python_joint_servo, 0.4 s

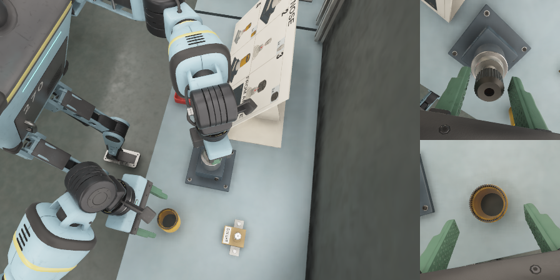R joints 96 51 -59 126 -117 97 62, 501 -224 89, 42 4 -91, 6 -100 -1, 80. L joints 122 -6 -77 52 -95 102 92, 582 -48 138, 0 -1 -100, 57 -82 0, 47. Torso joints 385. Camera 653 -293 810, -11 37 -92, 95 30 0
right.servo_j([1.676, 0.898, -1.034, 2.195, -2.041, 1.684, 1.076])
right.gripper.move(0.080)
left.servo_j([2.134, -0.100, -1.343, 0.905, -1.656, 1.780, 1.605])
left.gripper.move(0.047)
torso.move(0.385)

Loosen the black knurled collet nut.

left.servo_j([2.144, -0.101, -1.361, 0.899, -1.635, 1.773, 0.707])
